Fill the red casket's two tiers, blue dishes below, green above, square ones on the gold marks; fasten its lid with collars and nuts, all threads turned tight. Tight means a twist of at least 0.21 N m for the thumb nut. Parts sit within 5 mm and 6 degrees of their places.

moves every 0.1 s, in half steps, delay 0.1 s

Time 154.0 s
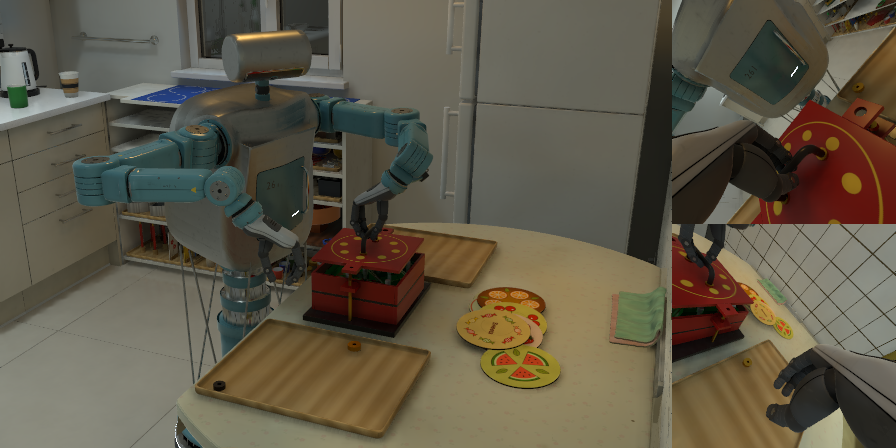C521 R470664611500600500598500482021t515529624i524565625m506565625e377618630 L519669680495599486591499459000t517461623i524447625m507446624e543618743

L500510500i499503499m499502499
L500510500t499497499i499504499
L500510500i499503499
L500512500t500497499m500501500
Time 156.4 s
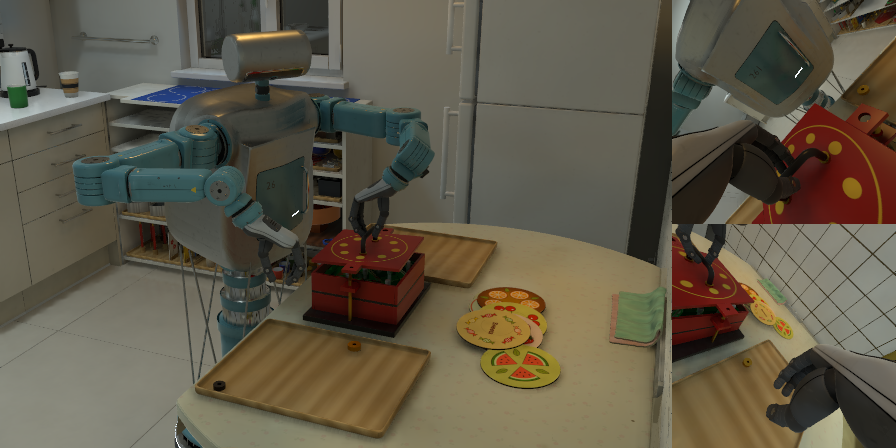C521 R470664611500600500598500482021t515529624i524565625m506565625e377618630 L519667681495599487593500463013t515467624i524439625m506439625e544618744

hold
Lt500495500i500505500m500505500
hold
Lt500495500i500505500m500505500
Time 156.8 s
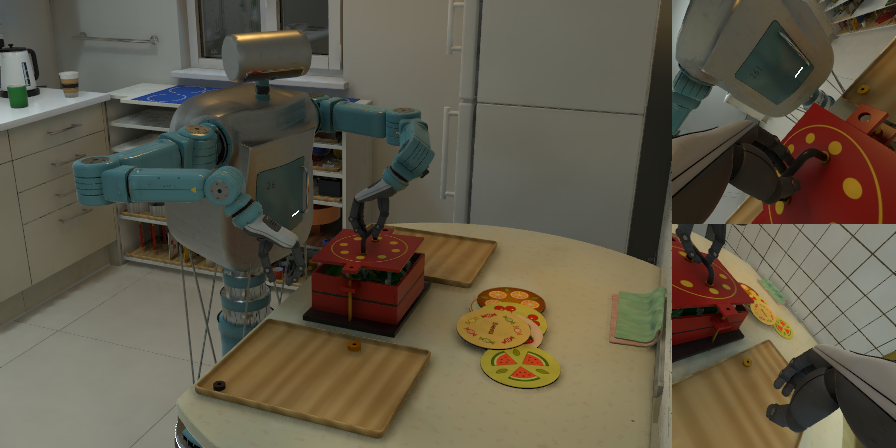C521 R470664611500600500598500482021t515529624i524565625m506565625e377618630 L519667681495599487593500463012t515467624i524439625m506440625e544618744

Lt500499499i500501499m500501499
Lt500494498i499502499m500503498
Lt501490496i499504498m500504497
Lt501488497m500505498
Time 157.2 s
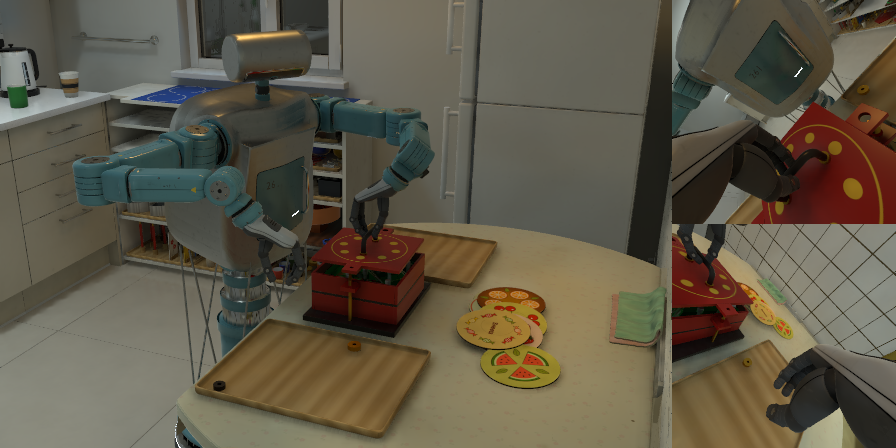C521 R470664611500600500598500482021t515529624i524565625m506565625e377618630 L519667681495599487593500463008t515465624i524442625m506442625e544618744

Lt501489497
hold
Li499505499m499506498
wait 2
L500494500
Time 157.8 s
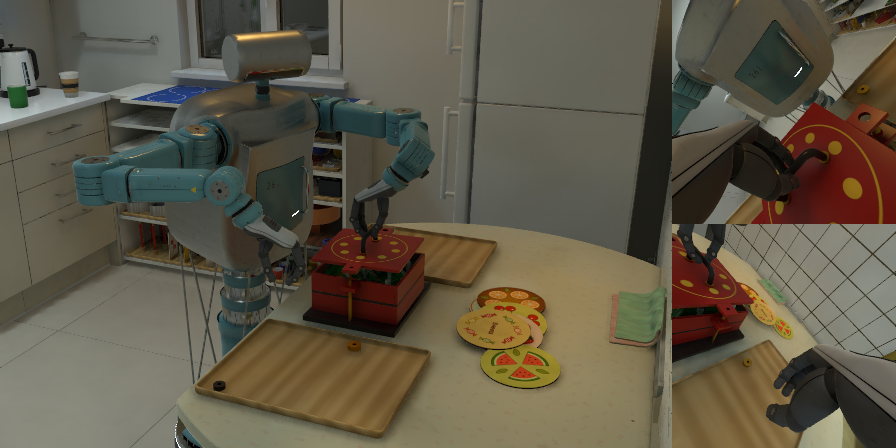C521 R470664611500600500598500482021t515529624i524565625m506565625e377618630 L519667681495599487593500463007t515464624i524442626m506442626e544618744

L500490500
L501488499500504503500
L503492497500506503500
L503496497501504501500
